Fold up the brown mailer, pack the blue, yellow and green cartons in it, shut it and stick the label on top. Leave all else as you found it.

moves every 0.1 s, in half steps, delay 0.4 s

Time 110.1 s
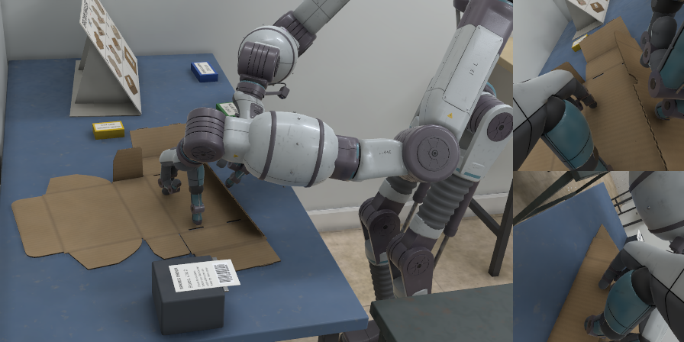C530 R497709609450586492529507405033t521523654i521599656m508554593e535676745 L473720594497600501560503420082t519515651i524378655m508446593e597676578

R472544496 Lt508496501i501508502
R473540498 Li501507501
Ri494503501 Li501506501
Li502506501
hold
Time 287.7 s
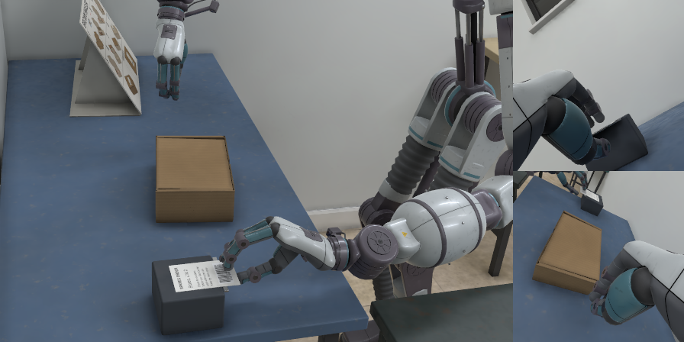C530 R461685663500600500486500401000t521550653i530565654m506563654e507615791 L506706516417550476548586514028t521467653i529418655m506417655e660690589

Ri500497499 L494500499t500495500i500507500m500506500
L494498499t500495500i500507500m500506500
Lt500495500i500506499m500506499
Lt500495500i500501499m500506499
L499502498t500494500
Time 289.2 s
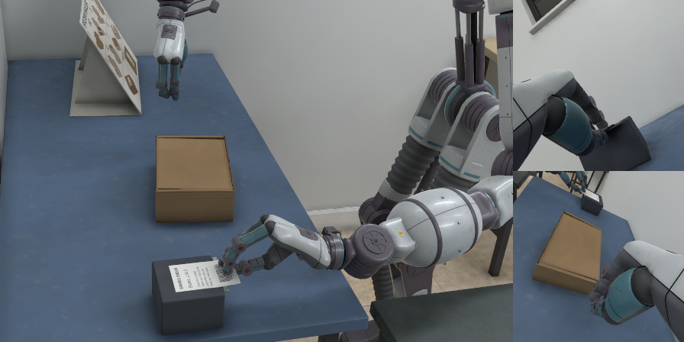C530 R462685663500600500486500401000t521550653i530565654m506563654e507615791 L504704516416550476548587514000t522453653i530435655m506434654e658690588

L523460507
L524452504
L523446507
L525436513t501496499i499504498m501500500
L521430527
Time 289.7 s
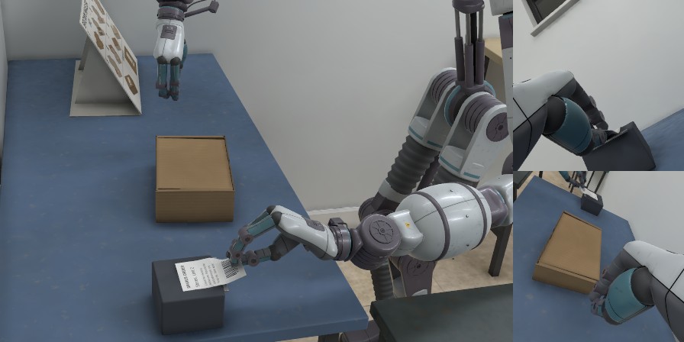C530 R461685663500600500486500401000t521550653i530565654m506563654e507616791 L507699517417550476548586514000t521451652i530437654m506435653e663688586

L507442552500502500500t502495499i500505498
R500500500 L488460580500504500500m499501500
L473478594500506500500
L467490598
L465494599500504500500
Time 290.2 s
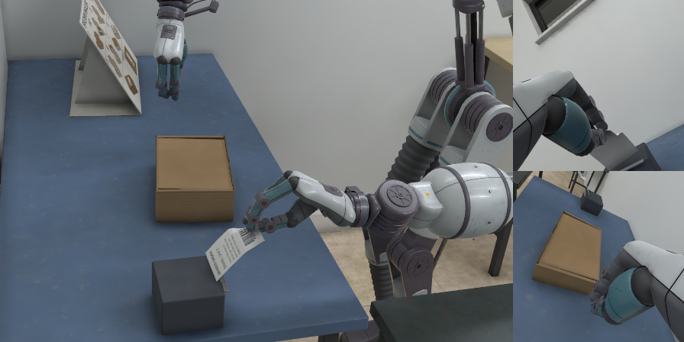C530 R461685663500600500486500401000t521550653i530565654m506563654e507615791 L513682522417551476549586514000t521451652i529437654m507435653e675681579

L465494599500506500500t502494498i499506498
L467494598500506500500t502493498i499507498m501502499
L467496598500506500500t502494498i499506498m501501499
L465494599500506500500t502495498i500505498e473514510
R501502497 L465494599502506499500e471512506
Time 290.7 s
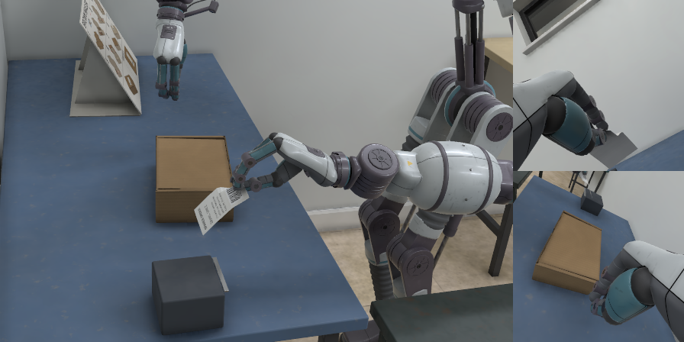C530 R461685663500600500486500401000t521550653i530565654m506563654e507615791 L505678548416551480550586512000t521451652i530437654m505435654e676682581

R501506478 L465494599t503494498e468514513
R501508457 L467494598502506499500t503492498i499505498e462518519
R503514437 L466494596t502494498e462520521
R504518427500502500500 L466496596499506498500t502495499i499504499e458518524
R501512426 L464492598499506498500t503494498i500505498e456518527
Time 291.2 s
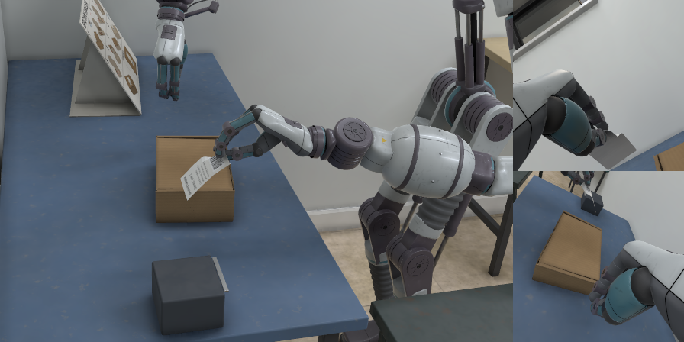C530 R461686663500600500486500401000t521550653i530565654m506563654e507616791 L496676575416551483550586510000t521452652i530438654m506435653e669687585

R503514432 L467496598502506499500t503493498i500506498e455518530
R504516446 L469502594502506499500t503494498i500505498
R504508460499500503500 L473510585
R501502478 L482524558501504497500i499504498
Ri500498499 L494538532t503495499m500500501
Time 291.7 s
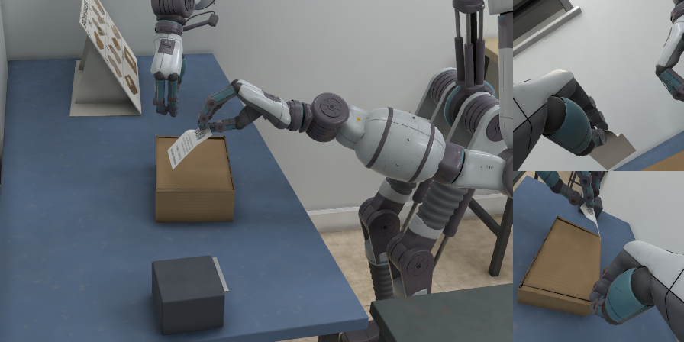C530 R462689645501600500486501401000t521550653i530565654m506563654e502619777 L486674602416552487552585508000t521452652i530437654m506435653e658692593

L499526510501502497500t503494498i499505498
hold
Ri500498500
Lt503495499i500505499m500501499
hold
